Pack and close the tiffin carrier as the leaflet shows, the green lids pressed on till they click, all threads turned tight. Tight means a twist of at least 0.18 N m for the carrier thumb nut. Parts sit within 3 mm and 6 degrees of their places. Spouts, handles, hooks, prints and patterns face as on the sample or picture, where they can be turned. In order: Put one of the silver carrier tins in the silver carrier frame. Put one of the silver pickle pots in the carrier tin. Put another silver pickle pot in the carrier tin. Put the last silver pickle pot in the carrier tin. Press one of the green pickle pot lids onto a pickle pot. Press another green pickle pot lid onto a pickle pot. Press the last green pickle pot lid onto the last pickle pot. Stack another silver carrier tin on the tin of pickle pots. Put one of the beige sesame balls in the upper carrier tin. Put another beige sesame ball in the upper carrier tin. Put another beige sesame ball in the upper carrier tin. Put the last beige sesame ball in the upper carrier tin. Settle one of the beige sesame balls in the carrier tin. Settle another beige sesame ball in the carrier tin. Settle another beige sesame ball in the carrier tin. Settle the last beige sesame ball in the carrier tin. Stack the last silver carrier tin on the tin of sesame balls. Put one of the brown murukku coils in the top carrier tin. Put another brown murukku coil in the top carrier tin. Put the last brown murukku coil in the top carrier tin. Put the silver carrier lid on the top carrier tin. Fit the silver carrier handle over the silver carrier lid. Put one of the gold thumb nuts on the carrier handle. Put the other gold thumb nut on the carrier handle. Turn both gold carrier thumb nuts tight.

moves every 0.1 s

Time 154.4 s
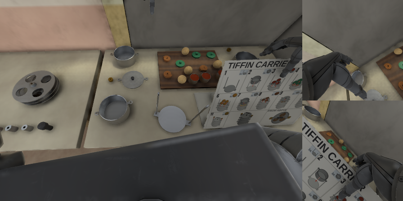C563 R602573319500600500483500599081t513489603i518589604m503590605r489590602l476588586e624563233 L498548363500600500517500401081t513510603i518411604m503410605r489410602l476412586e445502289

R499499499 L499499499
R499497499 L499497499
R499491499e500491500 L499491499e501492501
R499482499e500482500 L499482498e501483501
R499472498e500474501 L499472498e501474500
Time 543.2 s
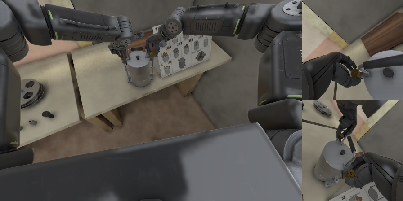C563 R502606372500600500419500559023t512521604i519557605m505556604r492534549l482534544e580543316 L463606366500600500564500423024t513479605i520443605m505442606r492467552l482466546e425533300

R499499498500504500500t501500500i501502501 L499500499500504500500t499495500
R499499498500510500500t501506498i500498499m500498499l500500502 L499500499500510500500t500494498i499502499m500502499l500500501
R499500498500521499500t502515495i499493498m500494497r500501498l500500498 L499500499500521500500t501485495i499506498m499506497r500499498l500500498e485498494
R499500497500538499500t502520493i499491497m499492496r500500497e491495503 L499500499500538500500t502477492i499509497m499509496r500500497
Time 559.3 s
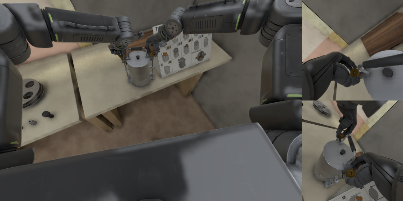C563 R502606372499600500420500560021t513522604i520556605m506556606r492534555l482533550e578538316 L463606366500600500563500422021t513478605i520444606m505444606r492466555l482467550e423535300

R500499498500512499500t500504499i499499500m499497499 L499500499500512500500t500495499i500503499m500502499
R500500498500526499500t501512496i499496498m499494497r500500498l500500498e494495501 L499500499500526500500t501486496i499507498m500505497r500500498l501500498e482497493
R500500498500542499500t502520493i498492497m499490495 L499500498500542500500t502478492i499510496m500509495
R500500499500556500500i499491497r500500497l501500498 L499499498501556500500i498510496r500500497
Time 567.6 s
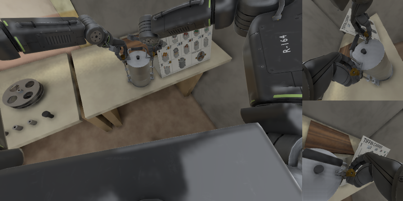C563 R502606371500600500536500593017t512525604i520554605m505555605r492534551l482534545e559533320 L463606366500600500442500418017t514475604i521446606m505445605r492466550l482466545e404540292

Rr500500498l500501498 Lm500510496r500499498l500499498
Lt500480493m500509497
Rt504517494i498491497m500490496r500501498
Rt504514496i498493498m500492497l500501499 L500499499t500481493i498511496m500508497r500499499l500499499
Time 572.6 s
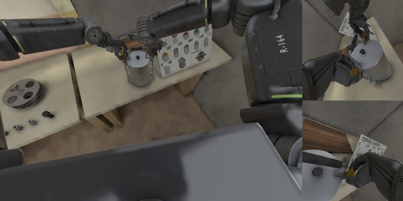C563 R502606371500600500536500593019t512523604i519555605m505554605r492536547l482535542e558532321 L463606366500600500442500418019t513476605i520446605m506445606r491464547l482465543e404539292

R500498499500453500500t500499500i500502500m500502500r500499500 L500499499500453500500t500501500i500498500m500499500
R500499499500440500500t500499500i500502500m500502500e542501492 L500499499500441500500t500501500i500498500m500498500
R501499498500432500500i500502500m500502500 L500499500501431500500t500502500i500498500
R501500498500429501500i500501500 L501498500502429500500i500498500m500499499
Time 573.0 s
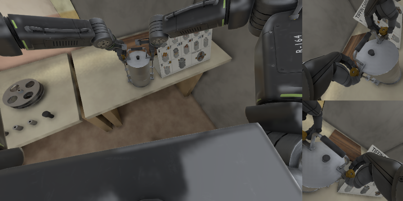C563 R501606371501600499482501598023t512521604i519557605m505557605r492535547l482535542e569532318 L463607366500600498492498400023t513478605i521442605m506441606r492464547l482465543e409536294

R501499499500431501500 L501498500502430500500e549495522
R500498500501438502500m500501500r500500501l500500501 L501498499502438501500t500502500i499500500r499501501l500500501
R500497501502456503500 L500498499501455501500t500501500r500502502l500501503
Lm500501500r500501505
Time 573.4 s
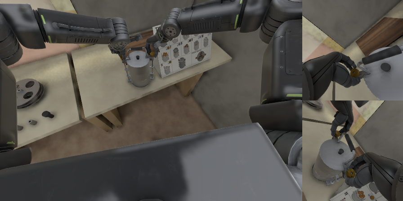C563 R501606371501600499425502567024t512521604i519557605m505558605r492535548l482535543e577536317 L463606366500600500556500417026t513479605i520442605m506441605r492465548l482465544e421535300

Rr500500502l500500501 Ll501502504
Rr500499503 Lr500500503l500501503
Rr500499503l500500501 Li500499500l500500502
Rl500500501 Lr500500502l500500501
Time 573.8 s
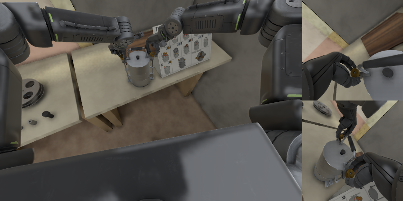C563 R502606372500600500419500559025t512520604i519557605m505558605r492534551l481535544e579538317 L463606366500600500564500423025t513480605i520442605m506442605r492466552l482467548e424535301

Rr500500501 Ll500500501
Rl500500501 Ll500500501
Lr500500502l500500501
R499500498t500500499 Ll501501502
hold
Rt500499500
R499500498t500500501
hold
Ri500501500r500500502l500500501
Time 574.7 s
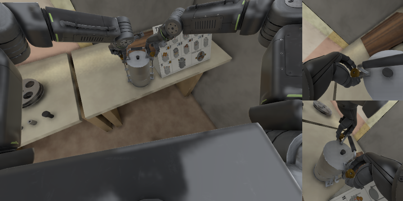C563 R501606371500600500420500559025t512520605i519557605m505558605r492534552l481535545e578538317 L463606366500600500564500423026t513480605i520441605m506442605r492466555l482468550e424535301

Rl501498503
Rt500502500m501499500r500500504l501498503 Lt500499500
R499499499500501500500t500506500i500496500m501495500l501498504 L500499499500501500500t500495500i500505500m500505500
R499499499500502500500 L500499499500502500500
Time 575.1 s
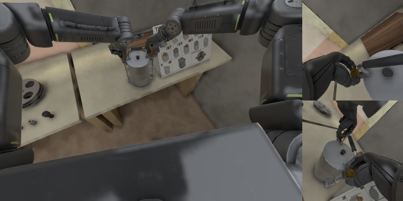C563 R501606371500600500420500560022t512521605i520557605m505556606r492534555l482533549e578538317 L463606366500600500563500423022t513478605i520443605m506443605r492466555l482468550e424535301

R499499499500507500500t500501500m500495500 L500499499500507500500t500495500i500505500
R499499499500513500500t501504499i500501500m500499499 L500500499500513500500t500496499i500502499m500502499
R500500498500526499500t501513496i500497499m500495498r500500499l500500499e494493501 L499500499500526500500t501487496i499506498m499506497r500500498l500500498
R500500498500542499500t502522493i499493498m499492496r500500497l500500498 L499500499500541500500t502479493i498510497m499509496
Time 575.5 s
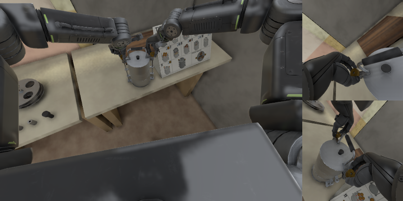C563 R501606371500600499430501572019t512523605i520555605m506555605r492534555l482533550e577536317 L463606367500600500550500413019t513476605i520444605m505445605r492466554l482468549e421535300

R500499498500556499500t503525491i499490497m499489495l501500498 L499499499500556500500t502478492m499510496r500500497l501500498e462499483
R499499499501567500500m499487495l501500498 L499499498500566499500t501480493m500509497l501500498
R499498500502571500500t503521493r500500498l501501498 L499499498500571499500t501478492i499511497m500510497r499500498e464505482
R499498500502571500500r500500498e450497511 L499499499501570499500r499500498l500500498
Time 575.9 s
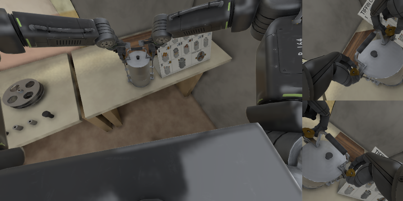C563 R502606371500600498489502599017t512525604i520554605m505555605r492534552l483533547e571535319 L463606366499600498485498401017t514475604i520445605m504445605r492466552l483468547e410535295

R500498500502567500500t503521492r500500498l500500498e443491508 L500499499502566499500t501480492m500510496r500500498l500500498
R500498499502551499500 L500498500503550498500r500500498
Rt503522492r500500498l500500498e466492502
R500498499501515499500 Lt500480493r500500498l500499498
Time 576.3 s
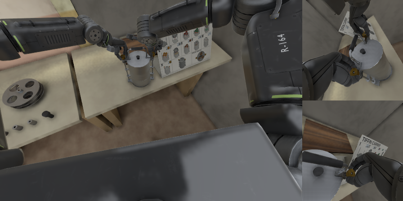C563 R502606371500600500539500592017t512525604i520553605m505555606r492534550l482533545e558532320 L463606366500600500439500421017t514475604i520445605m504446605r492466550l483468545e404540292

Lt499485495i498508497m501507497
Rr500501498l500501499 Lt498483494i498509497m501507497r500499498
Lt498484495l500499499
Lt498485495i499507498m501506498
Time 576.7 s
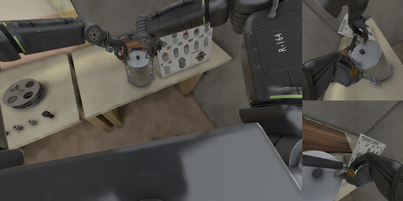C563 R501606371500600500542500591017t512524604i520553605m505555606r492534548l482534544e555531320 L463606366500600500437500422018t514476604i520445605m505446605r492466548l482466544e404541292

R500498498500499500500t503518494i499494498m500489495l500500499 Lt499487496i499506498m500505498
R500499498500493500500t501508498i499497499m500495498 L500499499500494500500t500494498i500503499m500502499
R500499499500485500500t500499500i500501500m500501500l500500501 L500499499500486500500t501500500i500499500m499500500l500501500
R500499499500471500500i500501500r500500501l500500501 L500499498500471500500t500501500m500499500e507489503
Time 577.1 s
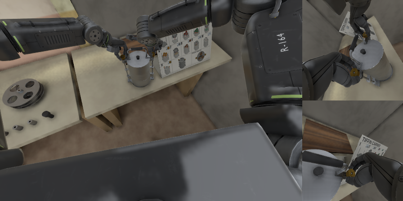C563 R501606371500600500534500594020t512523605i520555605m505556606r492534548l482534544e557531320 L463606366500600500444500417020t514477604i520444605m504445605r492466548l482466543e404540292

R501499499500456500500t500498500i500501500m500502500 L501499498500456501500t500501500i499498500m500498500
R501499499500443500500t500498500i500502500m500502500e541500493 L501500498500443500500t500502500i499498500m500497500
R502499498500433501500t499498500i500503500m500503500 L501499500501433500500
R502499498500429501500t499498500i500501500e544514492 L501498501502429500500i500499500
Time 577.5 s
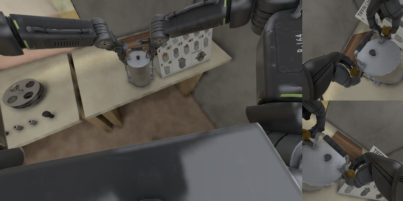C563 R501606371501600499477501597025t512520605i520557605m505559606r492534549l482534544e568531319 L463607366500600498497498400025t513479604i519441605m504442605r492466548l482467543e408536294

R502500498500431501500m500501500 L501498501502430500500e546495521
R501499500501436502500i500500501r500499502l501499502 L501498500502434501500m500501500r500500501l501500501
R500497501502453503500t501500500r500498503l501498503 L500498499501451501500t500501500i500501500
R500497501502471503500i500501500 Lm501500500r500500502
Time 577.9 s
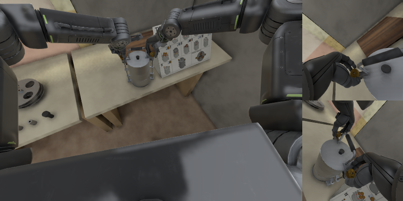C563 R501606371501600499424501565026t512520605i520557606m505560606r492533551l483533546e577536317 L462606367500600500557500418025t513480604i520441605m504442605r492466549l482467544e420535299

Rr499501503l500499502 Ll500501502
Rr500501503 L499500497500495500500r500500502l500500503
Ri500501500m500499499r500501503l500500501 Lt499500500r500500504l500500503
Rl500500501 Ll500500503
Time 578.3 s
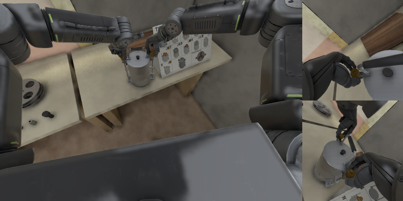C563 R501606371500600500420500560026t512520605i520558605m505559605r492534555l482532548e579539317 L463606367500600500563500422026t513480604i520442605m505442605r492466552l482467547e423535301

Rl500500501
Rl500500501 Lr500500502
Ll500500501
Rt500506500i500496500m500496500l500501501 Lt500495500i500505500m500505500r500501502l500500502
R499500499500501499500 L499499499500501500500
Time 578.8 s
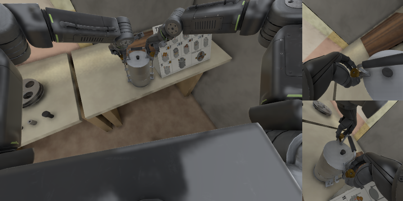C563 R501606371499600500420500560023t512521605i520557605m505557605r492534555l482532549e579539317 L463606366500600500563500422022t513478604i520444605m505444605r492466555l482468550e423535301

R500500499500505499500t500506500i500495500m500496500 L499499499500505500500t500495500i500505500
R500500499500511500500t500504499i500499500m500499500 L500499499500511500500t500498499i500502499m500501499e494497497
R500500498500523500500t501513496i499496498m500496498r500500499l500500499e494492501 L500499498500523500500t501489497i499505498m500505498r500499499l500499498
R500500498500539499500t502521493i499492497m500493497r500500497l501500498 L499499498500538500500t502481493i499509497m499509496r500500497l501500498
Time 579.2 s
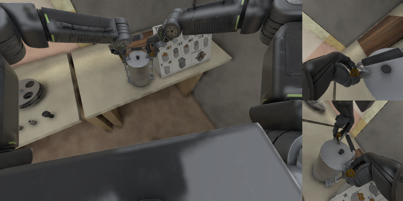C563 R502606371500600499429501570019t512524605i520555605m505555605r492534555l482533549e578537317 L463606367500600500552500414019t513477604i520445605m505445605r492466555l482467549e422534300

R499500499500553499500t503523492i499490497m500491496 L499499498500553500500t502478493i499511497m499511496
R498499500501565500500i498489497m499490496l501500498 L499499498500565500500t501479493r500500498l501500498e459503481
R498498500502571500500i498488497r500500498l500500498 L499499498500571499500r500500498
R499498500503571500500t505521492r500500498e452498511 L499499499501571499500r500500498l500500498
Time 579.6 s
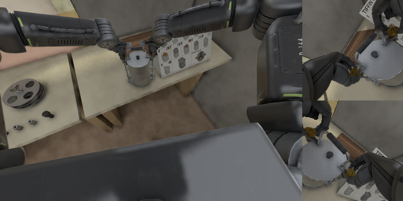C563 R502606371500600498485502599017t510525604i520555605m504554604r492534552l482533547e571534318 L463606366499600498489498401017t514475604i521446605m504445605r492466552l483467547e411534295

R499498500502568500500r500500498l500500498e447498510 L499499499501567499500r500500498l500500498
R500498500502554500500e453494506 L499498500503553498500
R500498499501535500500t506523492i498490497r500500498l500501498 L499498500503534498500i498511496m500512495r500500498l500500498
R500498499501518499500
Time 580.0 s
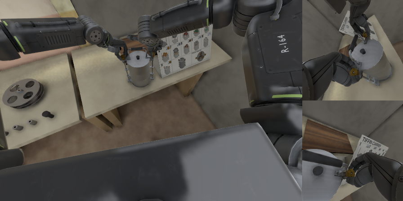C563 R502606372499600500538500592017t511524604i520554605m504554604r492534550l482534545e559533321 L463606366500600500440500420017t514475604i521446605m504445605r492467550l482467545e404540292

hold
Rt506522492r499501498l500501499 Lt499480493m500511496r499499498l500499499
R500499499
hold
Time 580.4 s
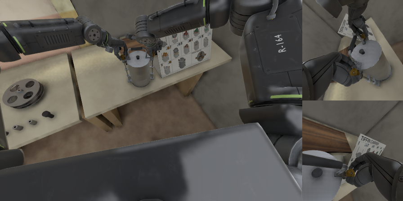C563 R502606371500600500542500591017t512524604i519555605m504554604r491534548l482535544e556532321 L463606366500600501437501422017t514475604i520446605m504446605r491466548l482466544e403541292

Rt505521492m500492497 Lt499481493i498510497m500510496
R500499499500495500500t502510498i500495499m500496499 L500499499500495500500t499491497i499505499m500505498
R500499499500487500500t500499500i500501500m500501500 L500499499500488500500t500501500i500499500m500500499
R500499499500473500500 L500500499499474500500m500499500e508487503
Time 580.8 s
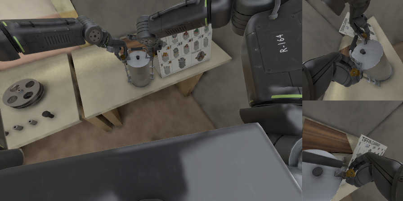C563 R502606372500600500536500593020t512523605i520556606m504555605r491535548l482535543e557532321 L463606367500600500443500418020t514477604i521445605m504445605r491466548l482466544e404540292

R500499499500459500500t500499500i500502500m500502500 L500500499499459500500t500501500i500498500m500498500e512486505
R500500499500446500500t500499500i500502500m500502500 L501499499500445500500t500501500i500498500m500498500
R501500498499435500500t500498500i500503500m500502500e544503491 L500499499501435500500t500503500i500497500m500498500
R501500498499430501500i500501500 L501498500502429500500t500502500m500498500
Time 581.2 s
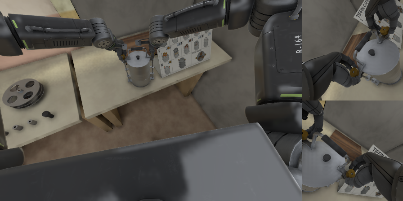C563 R501606371501600499481502598025t512520605i520558606m504557605r491535548l482535543e568532319 L463606366500600498494498400024t514479604i521442605m504442605r491466548l482466544e408536294

R502499499500430501500m500500499 L500498500502429500500m500499500e545494521
R501498500501433502500t500499500m501500500r500500502l500500501 L501498500502432501500t500501500r500500502l500500501
R500497501502448503500 L501498499501448501500r500501505l500500503e543498517
R499497501502468503500 L500499498501467501500t499501500i499500500m501500500l500501502
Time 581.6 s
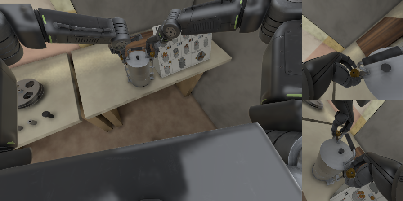C563 R501606371501600499425502566026t512520605i520558606m505557605r491534549l482535544e576536317 L462606367500600500556500417026t514480604i521441605m504441605r491466551l482466546e420535299

Rr500500501l500499502 L500499497l500500501
Rr500499502l501499503 Lr500500502l501501503
Rt501500500m500501501r500498503l500500502 L499499498r500500502
Ri500501500l500500501
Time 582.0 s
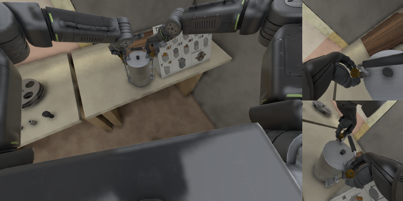C563 R501606372500600500420500560026t512519605i520558606m505558605r491533552l482534547e578538317 L463606366500600501563500423026t513480604i520441605m505441605r492467554l482467549e424534301

Rm500501500r500500502l500500501 Lr500500502
Ll500500501
Rl500500501 Ll500500501
Rt500505500i500495500m500496500r500501503l501499503 Lt500496500i500504500m500504500
R500499498500501500500t500506500i500494500 L499499499500501500500t500495500i500505500m500505500
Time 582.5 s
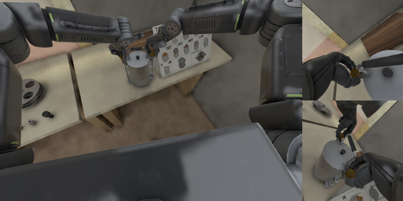C563 R501606372500600500420500560026t513520605i520558606m505558605r492533554l482534548e578538317 L463606366500600500563500423025t513480604i520442605m505442605r492467555l482467550e424535301

R500499498500504500500t500504500i500494500m500495500 L499499499500504500500i500505500m500505500
R500499499500510500500t500504499i500499500m500500499 L499499499500510500500t500499500i500501500m500501500
R499500498500520499500t501512496i499495498m500497498r500500498l500500499e493492501 L499500499500520500500t501490497i499505498m500504498r500499499l500500499
R499500498500535499500t502520493i499491496m500493496l500500498e491494502 L499500499500536500500t501482494i499508497m499508496r500500497l500500498
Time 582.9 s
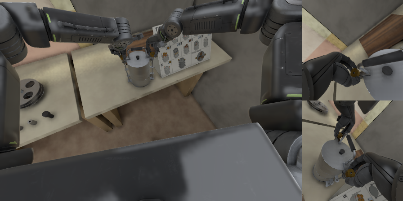C563 R502606371500600499425500566020t512522605i520555606m505555605r492534556l482533550e577537317 L463606367500600500557500418020t513478605i520445606m505445606r492467555l482467550e422534300

R499500498500550499500t503523492i499489496m500491497 L499500499500550500500t502478492i499511497m499510496l501500498
R499499499501563500500t503519494i499490497r500500498l501500498 L500499499500563500500i499510497r500500498l501499498e460500481
R499498500502571500500t503519494i498489497m499490497r500500498l501500498 L499499498500570500500t501479493i499511497r500500498l501499498
R499498500502572500500t504520493m499489496r500500498e454497511 L499499498500571499500r500500498
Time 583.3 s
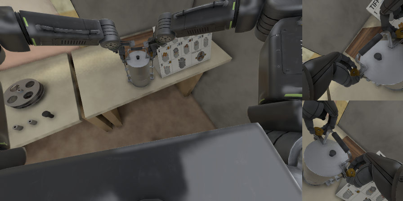C563 R502606371501600498473502596018t511525604i521554605m505556605r492534553l483533548e572535318 L463606367499600499503499400018t513476604i520445605m504446605r492466552l483467547e411534295

R500498500502569500500r500500498l500500498e447495510 L500499499501568499500r500500498l500500498
R500498499502558500500r500500498l500500498e449494507 L500498500502557498500i498512496r500500498l500500498
R500498499502539499500 L500498500503538498500
Rt504522492r500500498l500500498 Lm501510496r500500498l500500498
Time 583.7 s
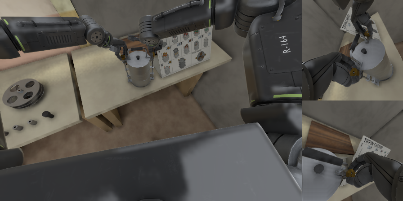C563 R502606371500600500535501594017t511524604i520553605m505554604r492533551l482533545e559533321 L463606366500600499443499418017t513475604i521445605m504446605r492467550l482466545e405540292

hold
hold
Rt505522492r500501498l500501499 L501499499500501500500m499509496r500499499l500499499
hold
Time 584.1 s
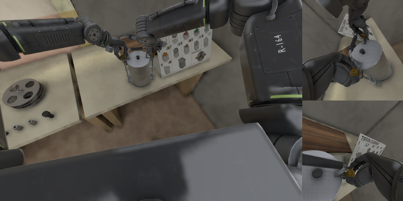C563 R502606371500600500542500591017t511524604i520553605m505554605r492534549l482533544e556533321 L463606367500600500437501422017t513476604i521445605m506446605r492466549l482466543e404541292

hold
hold
R500499499500492500500t502512497i499494498m500495498 L500499499500492500500t501488496i499507498m500505498
R500499499500483500500t500501500i500499500m500499500 L500499499500483500500t500499500i500501500m500501500
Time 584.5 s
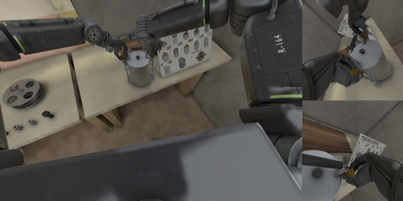C563 R502606371501600500541500591018t512524604i520553605m505555605r492534548l482534543e556533321 L463606367500600500438500421018t513476604i521445605m505446605r492466548l482466543e404541292

R501499499500467501500t500499500i500501500m500501500e525497496 L501499498499467500500t500501500i500499500m500499500e509486504
R501499499500453501500t500499500i500502500m500502500 L501499498500453500500t500501500i500498500m500498500
R501500499500440500500t500499500i500502500m500503500 L501500499500441500500t501501500i500497500m500498500
R501500498500432500500t499499500i500503500m500503500e543504491 L501499500501432500500t501502500m500498500
